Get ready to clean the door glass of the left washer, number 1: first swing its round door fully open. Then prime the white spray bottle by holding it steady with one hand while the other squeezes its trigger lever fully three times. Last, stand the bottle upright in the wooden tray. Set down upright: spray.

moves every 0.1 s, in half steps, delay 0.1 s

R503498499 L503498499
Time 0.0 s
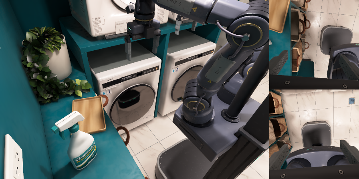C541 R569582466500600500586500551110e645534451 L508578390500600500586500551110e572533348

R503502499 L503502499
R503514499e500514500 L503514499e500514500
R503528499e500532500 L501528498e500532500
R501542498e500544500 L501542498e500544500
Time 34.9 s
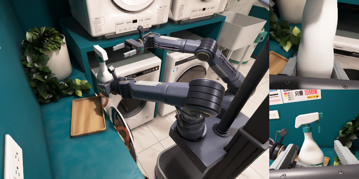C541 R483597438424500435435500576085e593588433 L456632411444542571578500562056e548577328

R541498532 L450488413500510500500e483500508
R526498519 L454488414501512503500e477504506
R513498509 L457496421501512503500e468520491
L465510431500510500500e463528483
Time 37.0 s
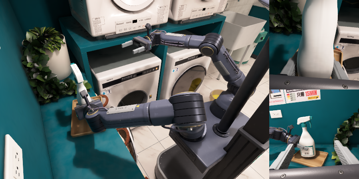C541 R490597444424500435435500576085e596586434 L440640384454542578586500551056e538584324

L504500498
L504504498
L503506499
L503506499
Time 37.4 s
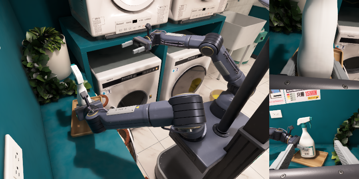C541 R490597444424500435435500576085e596585435 L440641384454542578586500551056e538584323

L504504498
L504504498
L503504499
L503504499
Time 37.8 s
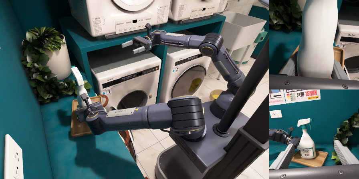C541 R490597444424500435435500576085e596585435 L440643384454542578586500551056e537585322

L504506498
L504506498
L504494498
hold
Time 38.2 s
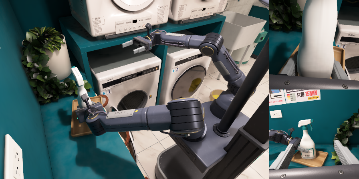C541 R491597444424500435435500576085e596585435 L440644384453541578586501551056e536587321

hold
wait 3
L504498498500500500529
hold
hold
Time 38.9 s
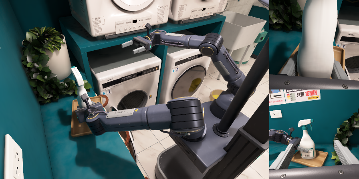C541 R490597444424500435435500576085e596586435 L440644384454542578586500551056e536586322

hold
L503498499
hold
L504498498
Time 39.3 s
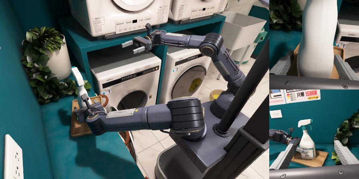C541 R490597444424500435435500576085e595586435 L440644384454542578586500551085e536586322

L508496491
L515492481
L523488465
L532484452
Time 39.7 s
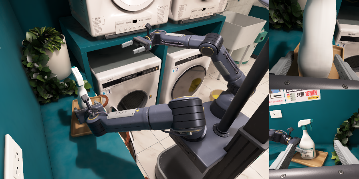C541 R490598444424500435435500576085e595586435 L441644382454542578586500551085e538585321

L538480439
L542474434e544484498
L541468436e543486500
L539464437e541486503
